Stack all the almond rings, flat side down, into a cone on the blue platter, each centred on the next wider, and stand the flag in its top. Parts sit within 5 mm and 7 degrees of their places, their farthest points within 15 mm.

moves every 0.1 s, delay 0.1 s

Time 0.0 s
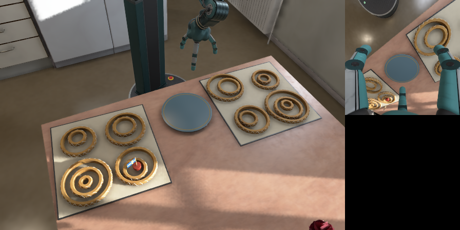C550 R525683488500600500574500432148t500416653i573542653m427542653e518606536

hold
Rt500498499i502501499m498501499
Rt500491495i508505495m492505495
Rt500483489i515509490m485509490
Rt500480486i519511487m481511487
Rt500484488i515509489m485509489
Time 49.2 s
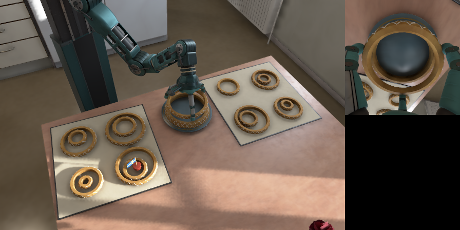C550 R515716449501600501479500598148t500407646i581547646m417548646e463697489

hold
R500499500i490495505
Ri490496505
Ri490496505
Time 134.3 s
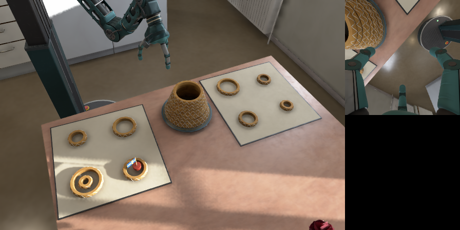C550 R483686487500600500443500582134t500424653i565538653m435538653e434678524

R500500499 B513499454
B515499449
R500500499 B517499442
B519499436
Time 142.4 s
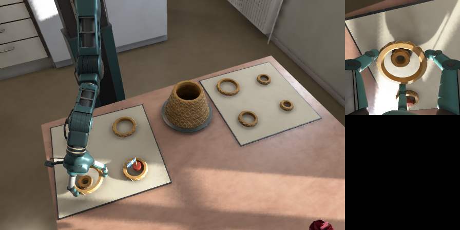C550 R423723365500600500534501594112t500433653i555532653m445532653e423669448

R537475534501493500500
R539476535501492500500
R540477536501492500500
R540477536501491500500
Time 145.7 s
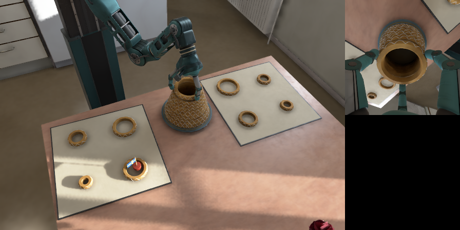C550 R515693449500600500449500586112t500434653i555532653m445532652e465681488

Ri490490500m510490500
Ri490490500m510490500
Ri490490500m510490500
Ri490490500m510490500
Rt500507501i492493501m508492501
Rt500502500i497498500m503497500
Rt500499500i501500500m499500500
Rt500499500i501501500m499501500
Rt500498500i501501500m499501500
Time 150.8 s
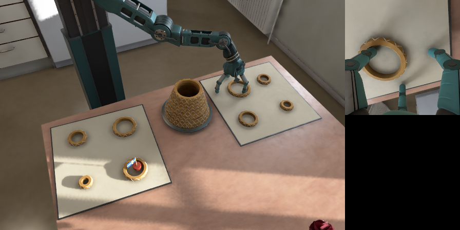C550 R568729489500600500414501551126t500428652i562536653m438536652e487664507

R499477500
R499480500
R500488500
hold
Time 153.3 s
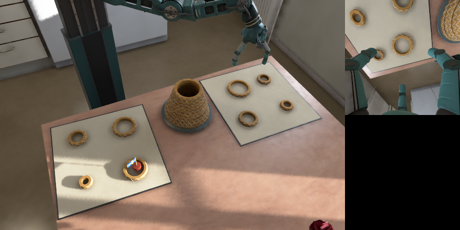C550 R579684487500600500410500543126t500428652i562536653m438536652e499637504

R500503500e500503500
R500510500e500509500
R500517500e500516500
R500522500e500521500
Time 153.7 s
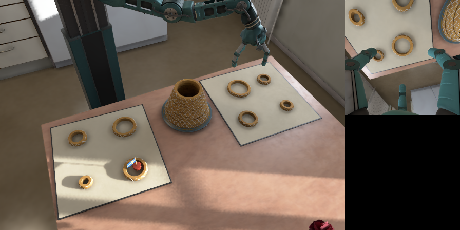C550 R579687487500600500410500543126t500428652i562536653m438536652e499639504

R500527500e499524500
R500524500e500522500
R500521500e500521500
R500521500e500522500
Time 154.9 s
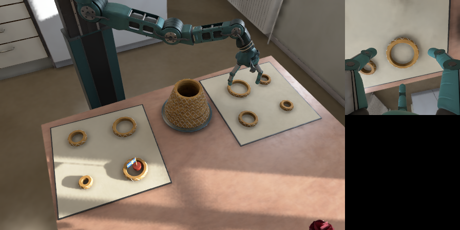C550 R579714487500600500410500543126t500428652i562536653m438536652e498665504

R500516500e500519499
R500510500e501514499
hold
hold
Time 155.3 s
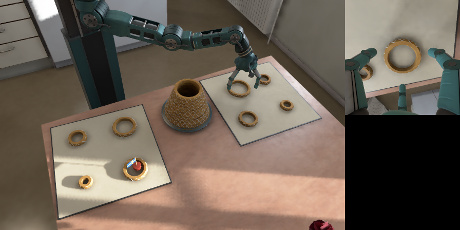C550 R579720487500600500410500543126t500428652i562536653m438536652e499673504

hold
hold
hold
R500506499
R499512500
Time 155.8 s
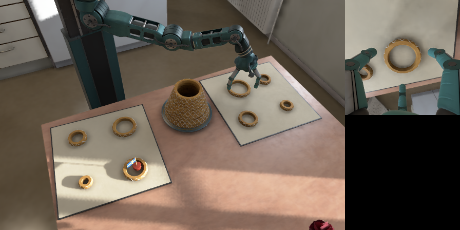C550 R579720487500600500410500543126t500428652i562536653m438536652e499673504

R499518500
R500521500
R500517500
R500511500
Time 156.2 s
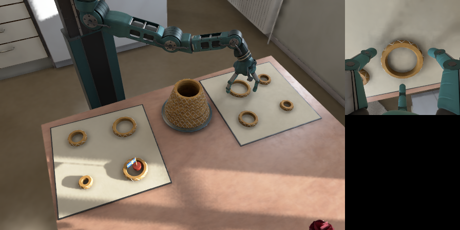C550 R579727487500600500410500543126t500428652i562536653m438536652e498676504

R500505500
hold
hold
hold
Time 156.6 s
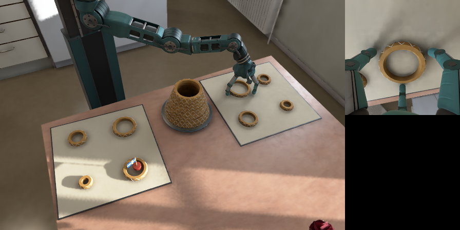C550 R579730487500600500410500543126t500428652i562536653m438536652e498677504

Rt500505500i496498500m505497500
hold
Rt500505500i496498500
Ri496498500m505497500
Rt500502500i496498500m505497500
Rt500502500i496498500m505497500
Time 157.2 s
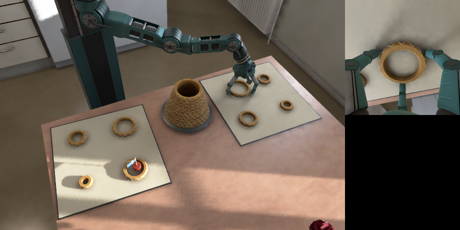C550 R579730487500600500410500543114t500434652i557533653m444532652e498677504

Rt500503500i496498500m505497500
Rt500504500i496498500m505497500
Rt500504500i496498500m505497500
Rt500501500i498499500m502499500
Rt500504501i492496500m508496500
Rt500509501i487493500m513493500
Rt500511501i485492500m515492500
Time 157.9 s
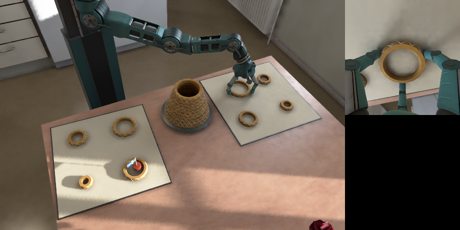C550 R579730487500600500410500543105t500437652i553530652m449529652e498677504

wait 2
R500499500
R500495500e500493499
R500489500e500487499
R500483500e500482499
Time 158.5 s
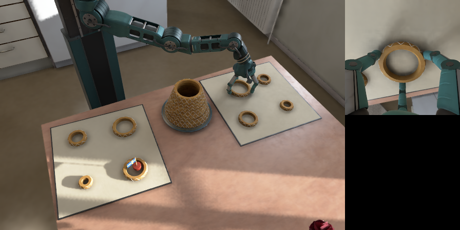C550 R579728487500600500410500543102t500438653i551530653m450529653e498676504

R499478500e500480500
R499473500e500477500
R500473500e500476500
R500475500e500477499
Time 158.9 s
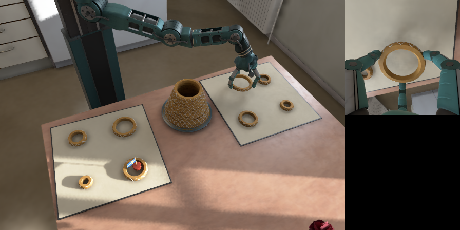C550 R579718487500600500410500543102t500438653i551530653m450529653e498667504

R500477500e500478500
R500478500e500479500
R500480500e500480500
R499481500e500481500
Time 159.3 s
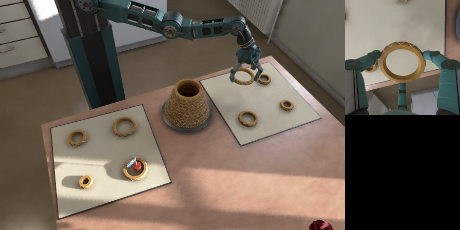C550 R579708487500600500410500543102t500438653i551530653m450529653e498658504

R499480500e500479499
R500477499e500477499
R500479499e500478499
R500478500i488492500m512491499e500479500
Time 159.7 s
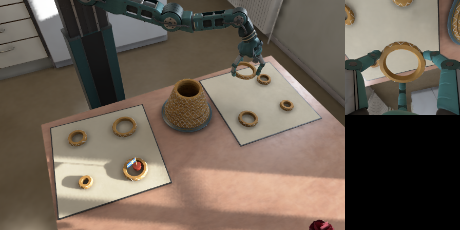C550 R579699487500600500410500543102t500438653i551530653m450529653e498649504

R500479500i488492500m512491499e500479500
R500480500i488492500m512491499e500480500
R499481500i489492500m512491499e500480500
R499478500i489492500m512491499e500479500
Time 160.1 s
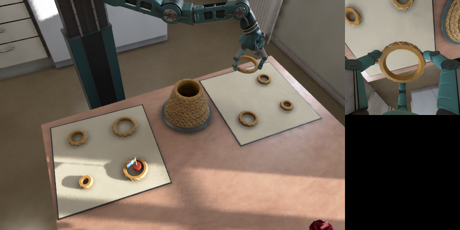C550 R579691487500600500410500543102t500438653i551530653m450529653e498640504

R500478500i489492500m512491499e500477500
R500482500i489492500m512491499e500478500
R500488500i489492500m512491499e500483500
R500494500i489492500m512491499e500491500
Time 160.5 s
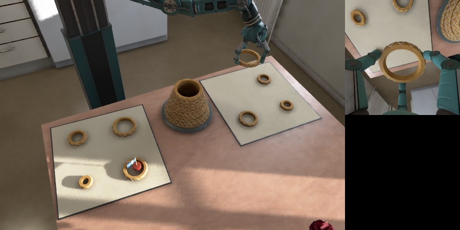C550 R579682487500600500410500543102t500438653i551530653m450529653e498631504

Ri489492500m512491499
R500499500i489492500m512491499
Ri489492500m512491499
Ri489492500m512491499
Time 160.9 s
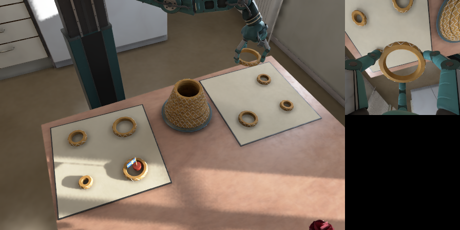C550 R579682487500600500410500543102t500438653i551530653m450529653e498629504

Ri489492500m512490499
R498499499i489492500m512490499
R496499498500501500500i489492500m512490499
R489499493500502500500i489492500m512490499
R479498488500504500500i489491500m512490499
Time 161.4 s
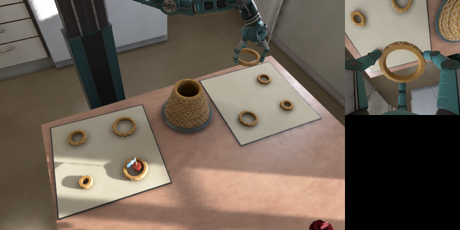C550 R578681486500600500410500544102t500438653i551530653m451529653e497631504

R467498482501507500500i489491500m512490499
R458497477501509500500i489491500m512490499
R453498474500510501500i489491500m512490499
R452500473500511501500i489491500m511490499
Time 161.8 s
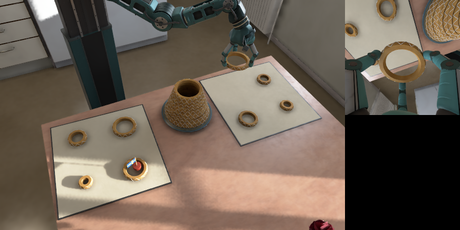C550 R563681478501600500415501553102t500438653i551530653m451529653e490647501

R452501473500512501500i489491500m511490499
R452503473500512501500i489491500m511490499
R453504473500512501500i489491500m511490499
R452505472500513501500i489491500m511490499
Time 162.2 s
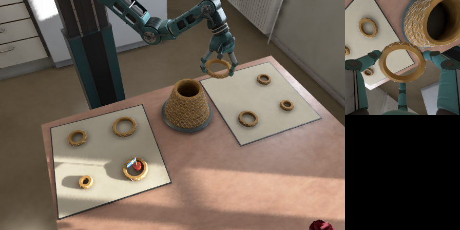C550 R543682466501600500425501566102t500438653i551530653m450529653e479660496

R453505473500513501500i489491500m511490499
R454505474500514501500i489491500m511490499
R459503477500512501500i489491500m511489499
R467502481500510501500i489491500m511489499
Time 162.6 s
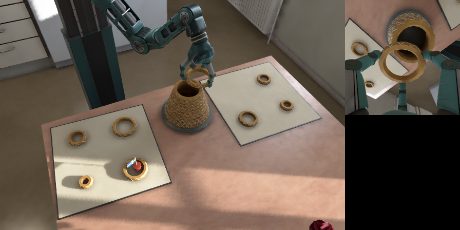C550 R521684454501600500441500581102t500438653i551530653m450529653e466670490

R478502487500507501500i489491500m511489499
R488501493500504501500i489491500m511489499
Ri489491500m511489499
Ri489491500m511489499
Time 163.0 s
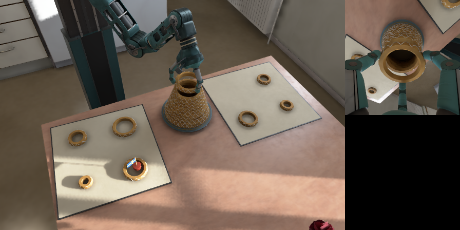C550 R515684450500600500447500585102t500438653i551530653m451529653e464671489

R500500500i489491500m511489499
Ri489491500m511489499
Ri489491500m511489499
R500502500i489491500m511489499
R501506500i489491500m511489499
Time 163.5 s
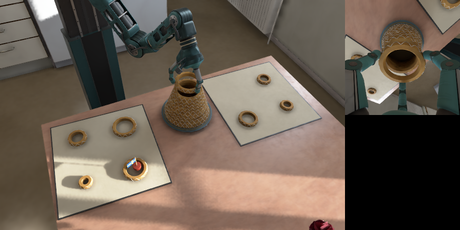C550 R515684450500600500447500585102t500438653i551530653m450529653e463671489

R501511500i489491500m511489499
R501515500i490491500m511489499
R500514500i490491500m511489499
R500509500i490491500m511489499
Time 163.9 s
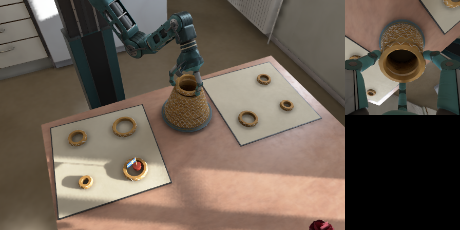C550 R515689450500600500447500585102t500438653i551530653m451529653e462673490

R500504500i490491500m511489499
Ri490491500m511489499
Ri490491500m511489499
Ri490491500m511489500
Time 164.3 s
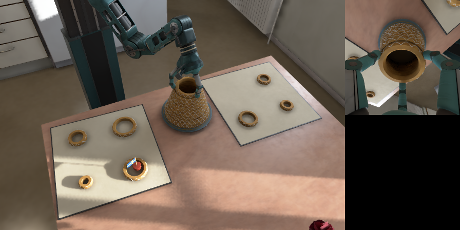C550 R515691450500600500447500585102t500438653i551530653m451529653e461674491

Ri490491500m510490500
Rt500505500i495496500m505495500
Rt500499500i501500500m500500499
Rm499500500
Rt500498500i501501500m499501500
Rt500498500i501501500m498501500
Rt500497500i503502500m498501500
Rt500495500i506503500m493504500
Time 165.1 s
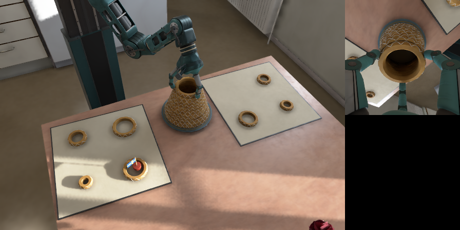C550 R515691450500600500447500585108t500435653i554531653m448530652e461674491

Rt500497500i505503500
Ri503502500
Rt500501500
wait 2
R500498500
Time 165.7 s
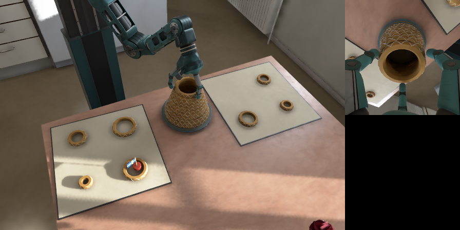C550 R515691450500600500447500585118t500433653i559534653m442534653e461674491

R500494500
R496486499
R491479497500502499500
R478480493500505500500
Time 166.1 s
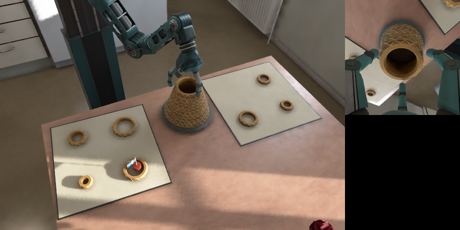C550 R514687450500600500447500585118t500433653i559534653m442534653e462673490

R462486487500508500500
R451494484500511500500
R446499482500513500500
R446506482500513501500
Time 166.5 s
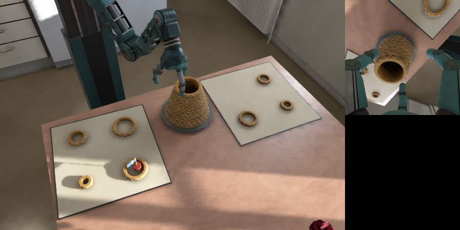C550 R498682444501600500459501591118t500433653i559534653m442534653e457674486

R449515483500513501500
R453525485501513501500
R456532486500513501500
R459537487500512501500
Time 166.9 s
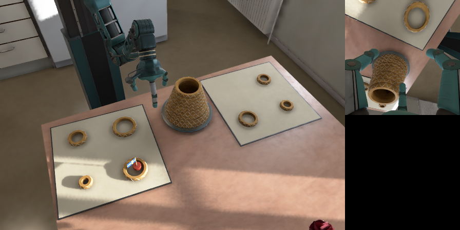C550 R476690437501600501477500597118t500433653i559534653m442534653e444680486

R462541488500511500500
R464543488500511500500
R464543488499511501500
R466538489499511501500
